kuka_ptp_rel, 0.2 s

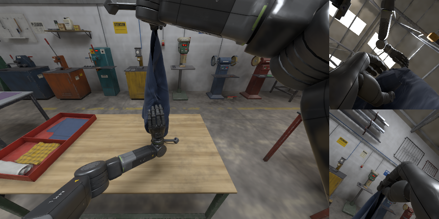R joints 133 5 -100 66 46 -62 77, 623 37 1536, 82 0 -57, 57 0 82, 0, tips 11 50 122, 22 48 125, 2 54 128, -13 47 122, -28 49 109. L joints 55 9 -80 61 -117 -101 116, 529 27 1212, 67 14 73, 72 15 -68, 54, tips 15 -13 124, 21 -81 125, 4 -81 125, -12 -81 122, -28 -84 109. Torso joints 383. Base. Camera 83 0 1496, 84 -1 -54, -1 -100 0

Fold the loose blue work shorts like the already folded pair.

L: PTP_REL {A1 -0.06, A2 0.26, A3 -0.10, A4 0.50, A5 -0.31, A6 -0.16, A7 -0.31}
